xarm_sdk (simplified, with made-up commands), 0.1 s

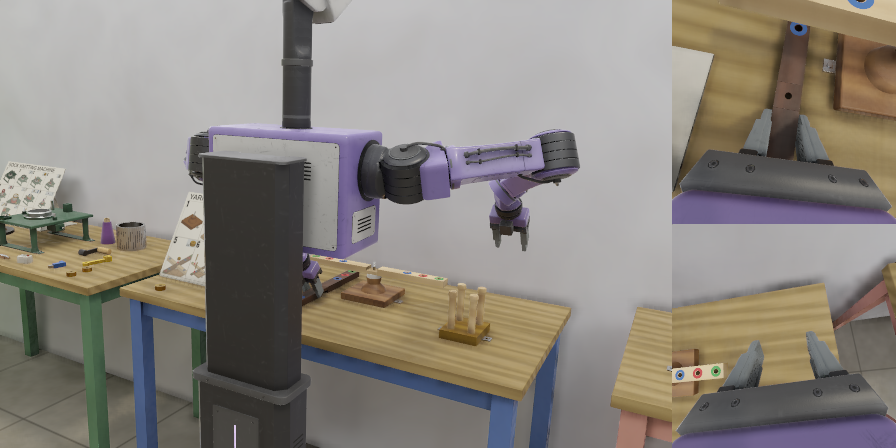R 613 -350 226, 57 1 -82, 1 -100 0, 61. L 490 205 24, 59 -2 -81, -3 -100 0, 35. Base. Camera -1079 -696 636, 86 46 -22, 47 -88 3
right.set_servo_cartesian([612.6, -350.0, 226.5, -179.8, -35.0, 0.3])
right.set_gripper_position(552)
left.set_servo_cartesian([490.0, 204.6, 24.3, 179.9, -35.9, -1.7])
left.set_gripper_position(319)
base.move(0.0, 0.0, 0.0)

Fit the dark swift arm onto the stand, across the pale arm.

right.set_servo_cartesian([612.3, -350.2, 226.7, -179.8, -35.0, 0.3])
left.set_servo_cartesian([490.1, 204.6, 60.1, 179.9, -36.1, -1.6])
left.set_gripper_position(224)
